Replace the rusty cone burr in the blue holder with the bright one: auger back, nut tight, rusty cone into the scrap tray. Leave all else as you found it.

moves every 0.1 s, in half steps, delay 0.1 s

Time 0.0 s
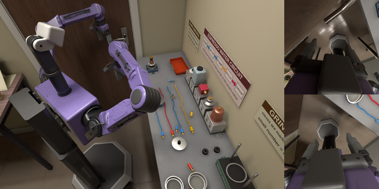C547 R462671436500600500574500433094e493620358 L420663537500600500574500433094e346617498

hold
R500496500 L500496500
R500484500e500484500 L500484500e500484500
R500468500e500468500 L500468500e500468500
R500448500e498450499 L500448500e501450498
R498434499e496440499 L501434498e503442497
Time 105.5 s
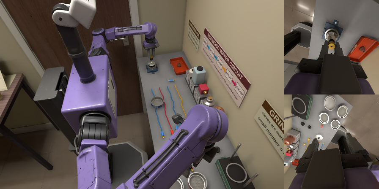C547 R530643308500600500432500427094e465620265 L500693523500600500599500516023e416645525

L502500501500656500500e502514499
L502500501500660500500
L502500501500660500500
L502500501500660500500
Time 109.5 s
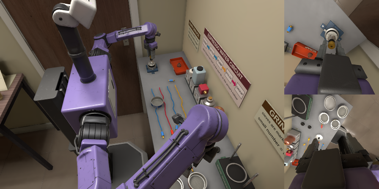C547 R530643308500600500432500427094e465620265 L500693524500600499425501566033e417653524

L500500500500342500500
L501500498500342500500
L500500500499342502500
L500500500499342502500
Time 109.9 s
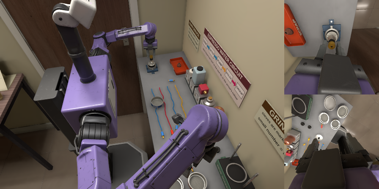C547 R530643308500600500432500427094e465620265 L500693524500600500400500499033e417651525

L500500500500342500500
L500500500500342500500
L500498500500342500500
L500500500500342500500
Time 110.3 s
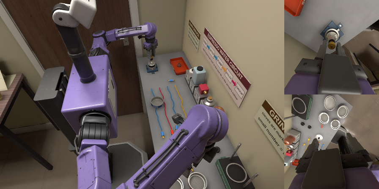C547 R530643308500600500432500427094e465620265 L500693524500600500442500419033e416649525

L500500500500342500500
L500500500500342500500
L500500500500340500500
L500500500498340499500
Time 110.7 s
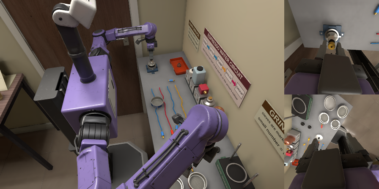C547 R530643308500600500432500427094e465620265 L500693524500600500521500402033e416647525

L500500500498342499500
L500500500500342500500
L498500499500342500500
L500498500500342500500
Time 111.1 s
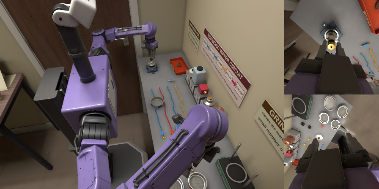C547 R530643308500600500432500427094e465620265 L500693524500600500587500451033e416646525

L501498498500342500500
L501498498500348500500
L500500500500382500500
L500500500500424500467
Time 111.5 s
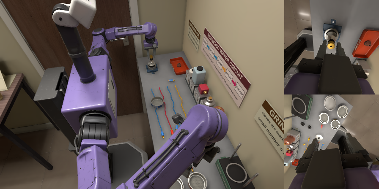C547 R530643308500600500432500427094e465620265 L500693523500600500598500520033e416645525

hold
L500500500500498500500
L502500501501548498500
L502500501501596498500
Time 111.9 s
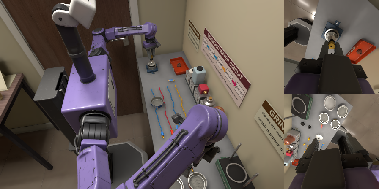C547 R530643308500600500432500427094e465620265 L500693523499600500592500540023e416645525

L502500501500632500500
L502500501500648500500e502514499
L502500501500656500500
L502500501500658500500
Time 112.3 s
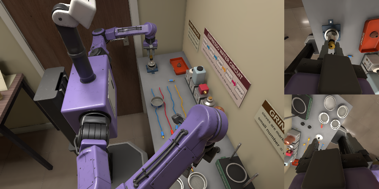C547 R530643308500600500432500427094e465620265 L500693523500600500594500466023e416646525

L502500501500660500500
L502500501500660500500
L502500501500660500500
L502500501500660500500
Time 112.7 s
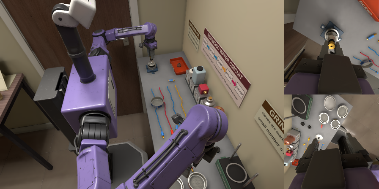C547 R530643308500600500432500427094e465620265 L500693523500600500538500408023e416648525

L502500501500660500500
L502500501500660500500
L502500501500660500500
L502500501500658500500
